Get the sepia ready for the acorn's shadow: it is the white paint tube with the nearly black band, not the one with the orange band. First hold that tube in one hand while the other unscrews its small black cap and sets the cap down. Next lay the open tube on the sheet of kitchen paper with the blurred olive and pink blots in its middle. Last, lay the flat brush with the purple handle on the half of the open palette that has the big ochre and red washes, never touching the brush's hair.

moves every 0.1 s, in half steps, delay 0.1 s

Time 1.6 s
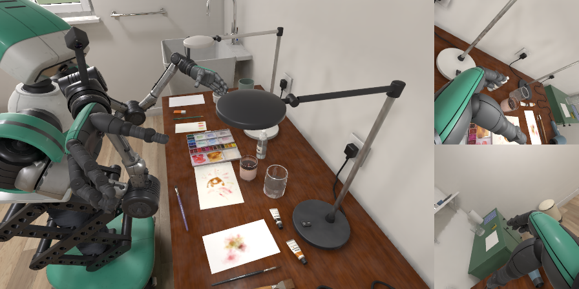C540 R472558306589527464463499407096t515488623i521606624m504606625r487607622l472604602e445631348 L491603455519518403406474477096t515512623i521394624m504394625r487393622l472396602e397646479

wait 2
Ri501500500r500489501l500498501
Ri502500500m501500500r500458494l502476507
Rm502500500r502437467l506446496
Rm502500500r503451448l507440468
Ri501500500l504464455
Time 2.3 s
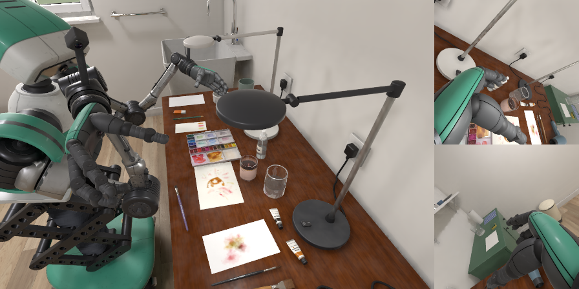C540 R472558306589527464463499407096t515488623i523605624m505606625r488560612l475574609e445631348 L491603455519517403406474477096t515512623i521394624m504394625r487393622l472396602e397646479

Rl501491466
Rl500501488
Rr500501495l501500495
Rl501500496
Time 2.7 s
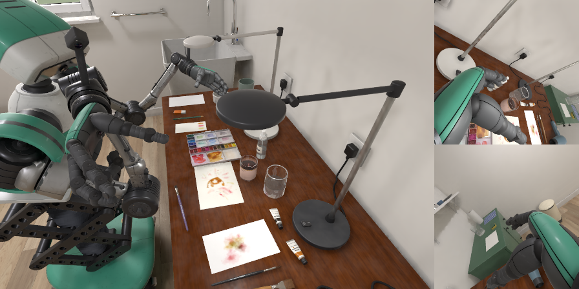C540 R472558306589527464463499407096t515488623i524605624m506606625r490539570l478539563e445631348 L491603455519517403406474477096t515512623i521394624m504394625r487393622l472396602e397646479

Rl500501497 Li501500500r500511501l500502501
Li502500500m501500500r500542494l502524507
Li502500500m502500500r502563467l506554496
Lr503549448l507560468
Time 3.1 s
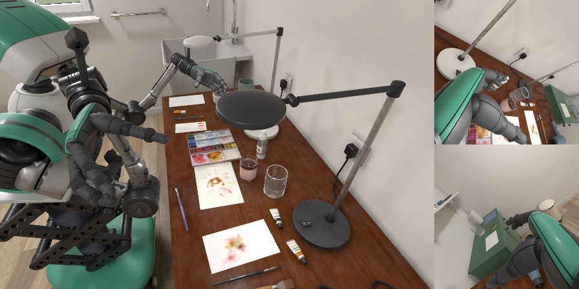C540 R472558306589527464463499407096t515488623i524605624m506606625r490540566l479539560e445631348 L491603455519517403406474477096t515512623i522395624m504394625r487412622l472404606e397646479

Ll504536455
Ll501509466
Ll500500487
Ri500498501 Li500502501r500499495l501499494
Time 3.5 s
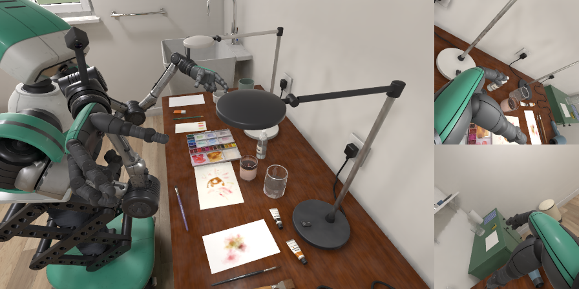C540 R472558306589527464463499407096t515488623i524605624m506606625r490540566l478539560e445631348 L491603455519517403406474477096t515512623i523394624m506394625r490461571l478462565e397646479

R508508502496498502500t500506501i500491501m500494500 L496508497500504504500t500494501i500509501m500506500
R524522507490496503500t500511501i500486501m500488500 L490524494498508510500t500489501i500514501m500512500
R547540511483492507500t500512501i500488500m500488500 L484544491496516518500t500488501i501512500m500512500
R568556516476486510500t500512500i500490500m500488500e440572469 L476562485493524529500t500488500i501510500m500512500
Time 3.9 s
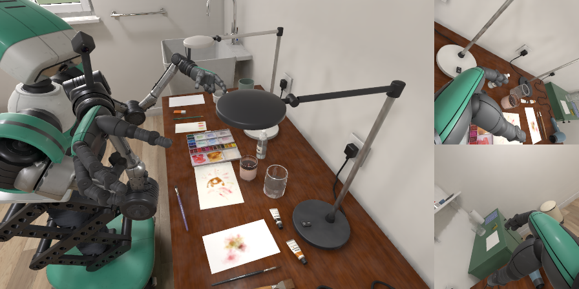C540 R474560307589527464464496407088t515494624i524595626m506600625r490540566l478539560e443634347 L490605454515518403407470480088t515506624i523405626m506400625r490460566l479461560e397646479

R581566520472484511500t500512500i500489500m500488500e433570425 L471566479492526536500t500488500i500511500m500512500
R585572523470484512500t500513500i500489500m500488500e430558415 L468558474495524541500t500487500i500511500m500512500
R586574522468482512500t500512500i500489500m500488500e432546437 L468542470497520545500t500488500i500511500m500512500
R586574522468482512500t500511500i500489500m500488500e439534453 L467524468499516546500t500489500i500512500m500512500
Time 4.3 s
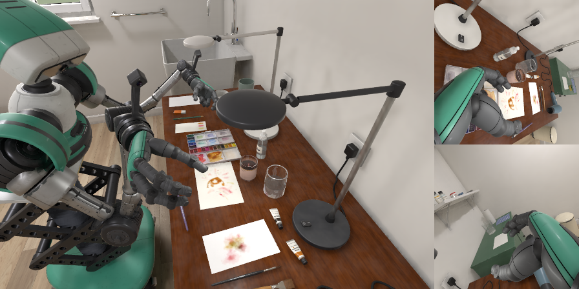C540 R491574311590528468475474407058t515510624i524581626m506584625r490540566l478539560e429648335 L483618450494513401415447498058t515490624i524419626m506416625r490460566l479461559e395646480

R583578519467482511500t500510500i500494500m500493500e441528452 L468510465500512547500t500490500i500506500m500512500e507480526
R576584511466480509500t500502500i500496500m500495500e434522445 L470496461501508549500t500492500i500506500m501505500e504470541
R564596497467476502500t500503500m500497500 L471484459501502549500t500497500m501504500e506464545
R547604482466474496500i500497499 L473472458500500547500i500501500m500501500e508460541
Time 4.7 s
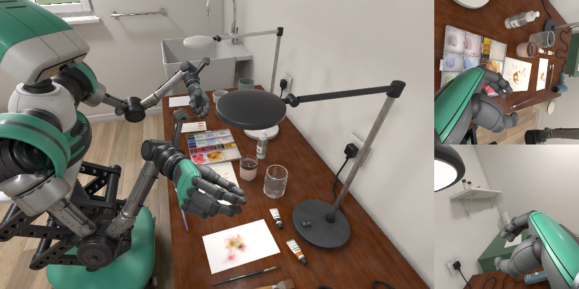C540 R510592315592529473490450414036t515521624i524571626m506573625r490540566l478539560e416655324 L475621442481508402440420505033t515477624i524429626m506430625r490460566l479461559e397643485

R530606471466472491500t500507499i500496499m500496499r500500498l500500498 L475468461500498543500t500497499i500503499m500504499r500500499e512462535
R519604467468470487500t500501500i500500499m500499500r499500500l501500500 L479470468501498536500t500498500i500501500m500501500r499500500e512466527
R512590476469464489500i500502500r500500501 L484478474501498527500t500497500i500502500m500502500r500500499e510472519
R509568491470458491500r500500501l500500501 L489484483500498518500t500500501i500499500m500499500r500500501e508478514
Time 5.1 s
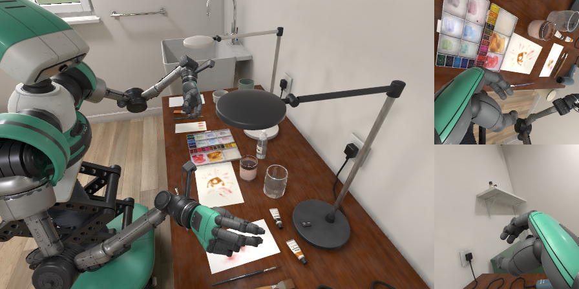C540 R517611310597520484502432426028t515525624i524568625m506569625r490540565l478539559e395656309 L470616435480504402466406504028t515475624i524433625m506433625r490460566l479461559e399635492

R504544507473454496500i500501501m500501500 L494488492500500509500e504486507
R500524521477452499500 L498496496500500504500t500501500e504494503
R498510526478452501500e492438425 L499498498
R500506530479452502500e508416414
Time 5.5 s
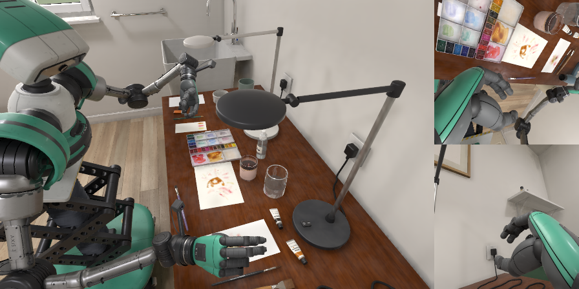C540 R519625310598514512518418446032t515523624i524570625m506570625r490540566l478539560e386648295 L468613432481502402477403502028t515475625i524432625m507432625r490460567l479461559e400632494

R502504533479454507500e525398414 Lr500500499
R505508536477456512500
R511510537474462519500
R518514538469470528500
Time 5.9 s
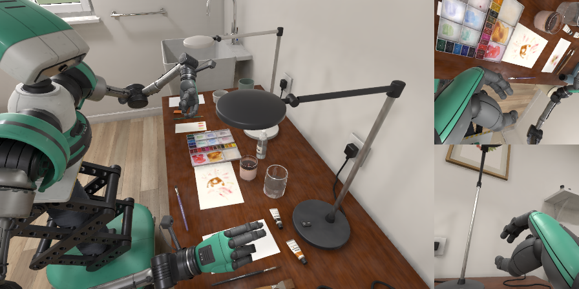C540 R519627319586525544539411474032t515523624i524570626m506570625r490540566l478539560e390627278 L468613432481502402477403502028t515475624i524432625m507432625r490460566l479461559e400632494

R522518538469476535500
R522516538468482538500
R523510540469488539500
R520502542471492538500
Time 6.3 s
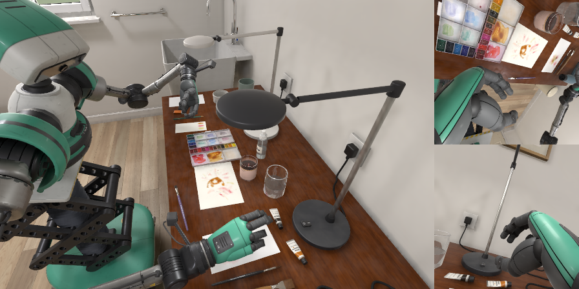C540 R523632328567554550561421503032t515523624i524570626m506570625r490540566l478539560e400608272 L468613432481502402477403502028t515475624i524432625m507432625r490460566l479461559e400632494

R517492545475492538500e536548524
R517486552476492540500e556550536
R519484556476496540500e573552552
R526494557475500543500e591546569
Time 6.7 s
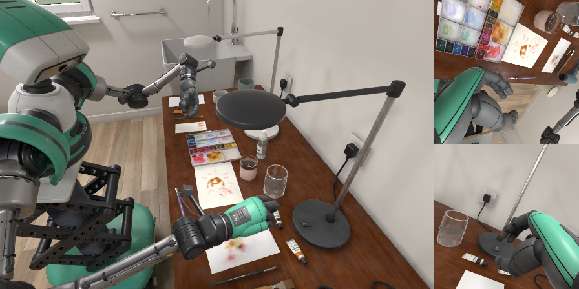C540 R526633337544580540581445521032t515523624i524570626m506570625r490540566l478539560e410614276 L468613431481502402477403502028t515475624i524432625m507432625r490460566l479461559e400632494

R533510553472504542500
R543534538471512538500
R551556523470518534500
R550564514471520527500
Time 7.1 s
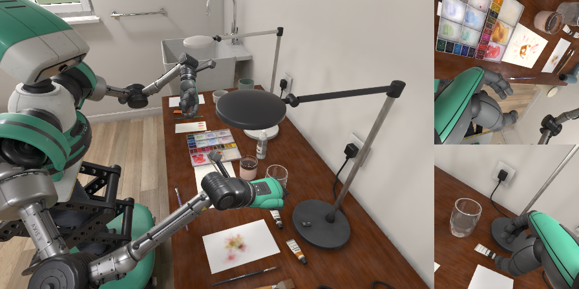C540 R533636347517596522594478526032t515523624i524570626m506570625r490540566l478539560e430621292 L468613432481502402477403502028t515475624i524432625m507432625r490460566l479461559e400632494

R544560506476518519500
R533544503482514514500
R521530500489510508500
R509514500
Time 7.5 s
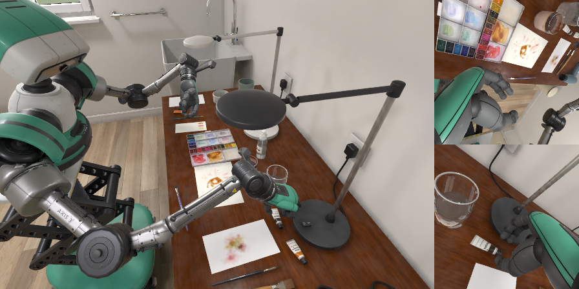C540 R542649349501600504599499516032t515523624i524570626m506570625r490540566l478539560e442620307 L468613432481502402477403502028t515475624i524432625m507432625r490460566l479461559e400632494

hold
R500500500499500498500
hold
R500504500
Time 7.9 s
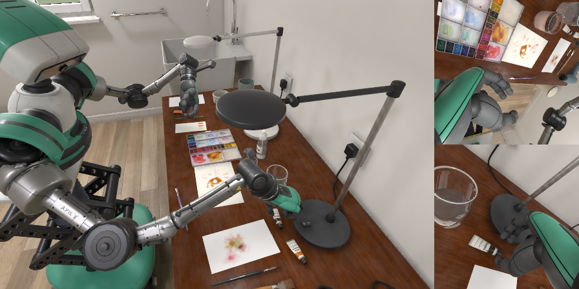C540 R543650348500600501599500513032t515523624i524570626m506570625r490540566l478539560e443620309 L468613432481502402477403502028t515475624i524432625m507432625r490460566l479461559e400632494

R501522497
R504538495499500498500
R505544497
R505542497499500498500
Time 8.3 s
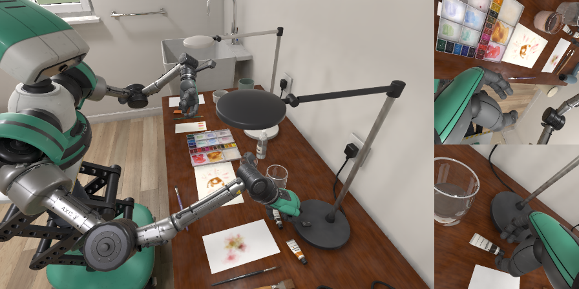C540 R544655348500600501599500514032t515523624i524570626m506570625r490540566l478539560e443621309 L468613432481502402477403502028t515475624i524432625m507432625r490460566l479461559e400632494

R503534496
R499522498
hold
R500506500
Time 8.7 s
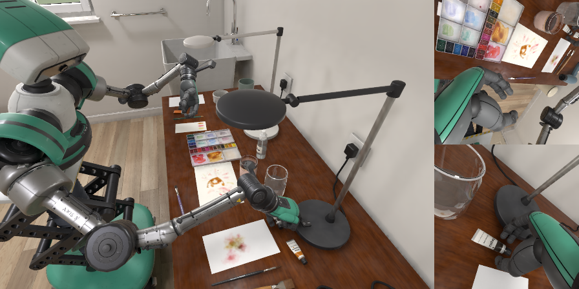C540 R544662347501600500599499514031t515523624i524570626m506569625r490540566l478539560e442624310 L468613432481502402477403502028t515475624i524432625m507432625r490460566l479461559e400632494

hold
Rm500502501
hold
R500506500t500501500
R500508500m501503501
Rm501503500
hold
Rm500503500
hold
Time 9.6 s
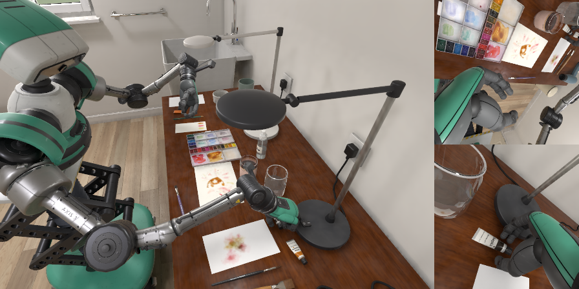C540 R544662347501600500599499513032t515523624i524570626m507569625r490540566l478539560e442624310 L468613432481502402477403503028t515475624i524432625m507432625r490460566l479461559e400632494

Rt500504500i500496500m500499501
R500504500t500505500i500494500m500496501
R500502500i500494500
Rt500506500i500494500m500494500
Rt500506500i500494500m500494500
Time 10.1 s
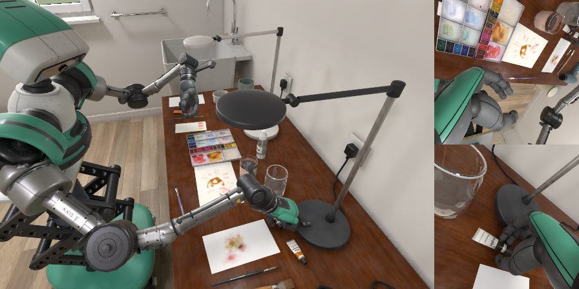C540 R544662347501600500599499514024t515526625i524564626m506566626r490540566l478539560e442624310 L468613432481502402477403503028t515475624i524432625m507432625r490460566l479461559e400632494

R500502500t500506500i500494500m500494500
Rt500506499i500494499m500494499
Rt500502499i500498499m500494499
Rm500494499
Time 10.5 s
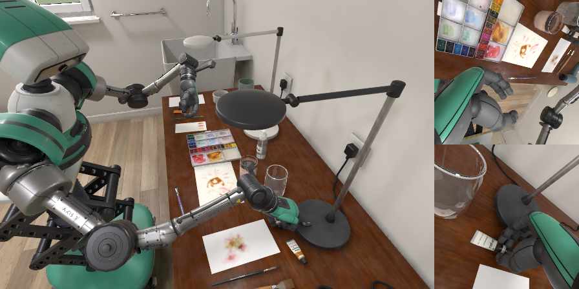C540 R544662347501600500599499514015t515529625i524559626m506559626r490540566l478539560e442624310 L468613432481502402477403502028t515475624i524432625m507432625r490460566l479461559e400632494

Rt500504499i499498499m500500499
Rt501510498i499495499m500499499r500500499l501500499
Rt501515496i499492498m499496498r500500497l501500497
Rt501517495i499492497m499494497
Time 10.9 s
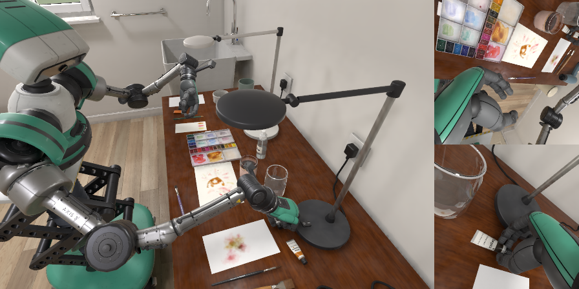C540 R544662347501600500599499514013t515529625i524558625m507557625r490540566l479539559e442624310 L468613432481502402477403503028t515475624i524432625m507432625r490460566l479461559e400632494

R500500500i498492497r500500497l501500497
R500492500r500500497
R500478500r500500497l500500498
R500458500t502515496r500500497l500500498
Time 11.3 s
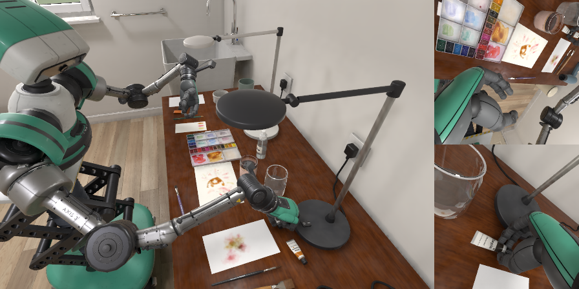C540 R544662347501600500599499514011t514531624i524558625m506557625r490540561l479539556e442624310 L468613432481502402477403503028t515475624i524432625m507432625r490460566l479461559e400632494

R496440502
R487416505500498500500r500501497l500501498
R470402512502496499500
R442408524504492498500e488480465
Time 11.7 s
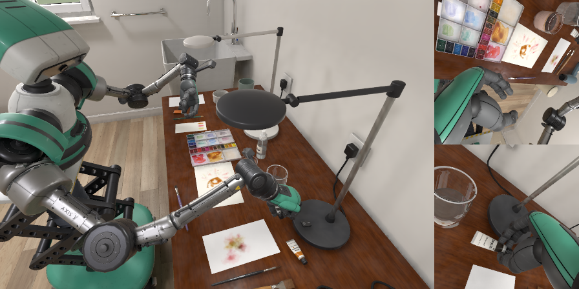C540 R542647348501600500599499514011t514531624i523558625m506557625r490540558l479540553e443620309 L468613432481502402477403503028t515475624i524432625m507432625r490460566l479461559e400632494

R419424534502490499500r500501499l500501498
R409434537502490499500
R407434538504488498500
R406436541504488500500r499501499
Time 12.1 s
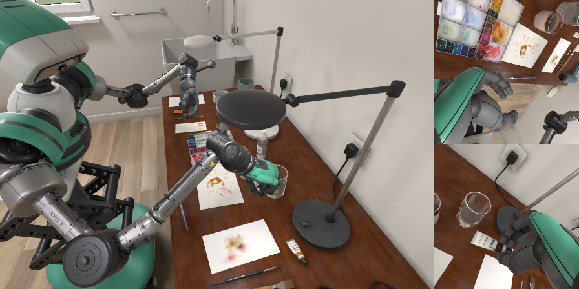C540 R525630356504600503598496521011t514531624i523558625m506557625r490541557l478541551e439617301 L468613432481502402477403503028t515475624i524432625m507432625r490460566l479461559e400631494

R406434541504488500500
R405434539504488500500
R406436541503490501500
R408442549503490501500
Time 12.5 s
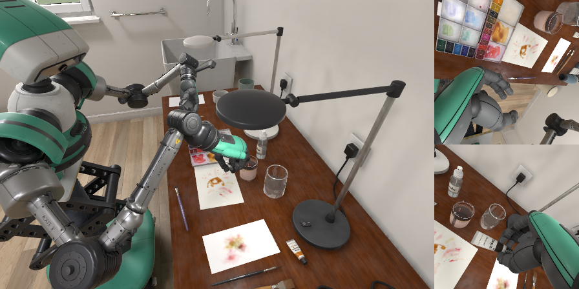C540 R505616364506600506596493529011t514531624i523558625m506557625r490542556l478541551e436616296 L468613432481502402477403503028t515475624i524432625m507432625r490460566l479461559e400631494

R411452559504488500500
R416466572504488500500
R424482586504488500500
R432498598504488498500e534504555
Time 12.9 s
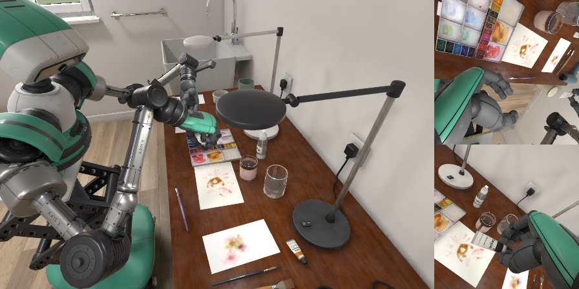C540 R487607379506599509593491536011t514531624i523558625m506557625r490542556l478541551e440614300 L468613431481502402477403502028t515475624i524432625m507432625r490460566l479461559e400631494

R441510602504488498500e533506562
R448516602504488500500
R451518599504490500500
R457514584504492498500
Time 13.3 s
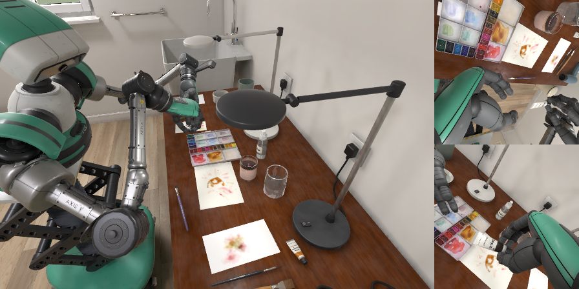C540 R474609401507599512589489544011t514531624i523558625m506557625r490542556l478541551e447616314 L468613432481502402477403502028t515475624i524432625m507432625r490460566l479461559e400632494

R463506567504494498500
R474500548
R483498532e511484521
R492498515
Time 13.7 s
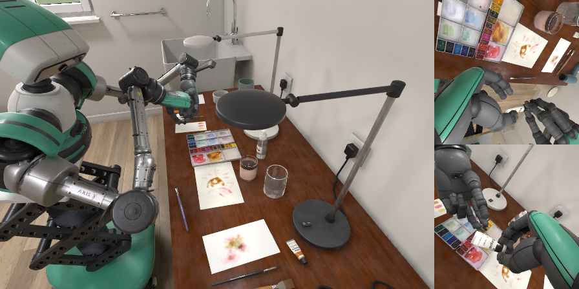C540 R467611414507599514588487547011t514531624i523558625m506557625r490542556l478541551e451617326 L468613432481502402477403503028t515475624i524432625m507432625r490460566l479461559e400631494

hold
hold
L497500499t500499500
L487502493500500504500
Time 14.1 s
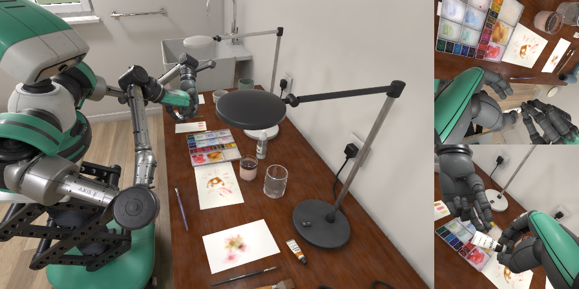C540 R467611416507599514588487547011t514531624i523558625m506557625r490542556l478541551e452615327 L468613432481502402477403502028t515475624i524432625m507432625r490460566l479461559e400632494

L476502485500500509500t500494499i500502500m500502500
L474502477499500507500t500498500
L480502472498500505500t500498500i500501500m500501500
L488500473t500494498i499503499m500503499r500500499l500500499
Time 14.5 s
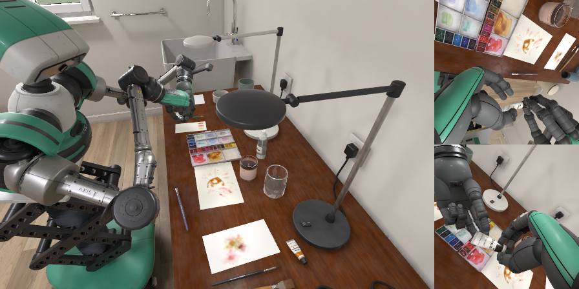C540 R467611416507599514588487547011t514531624i523558625m506557625r490542556l478541551e452615327 L464613428481501402482402503023t515471624i524434625m506434625r490460566l479461559e398633494

L495500478t500499500i500501500m499500500r500499500l500500501
L498500488t500496499i500502499m500502499r500500499l500500499
Lt501492498i500504499m500504499r500500497l500500497
Lt500502501i500500501m500501501r500500501l500500501
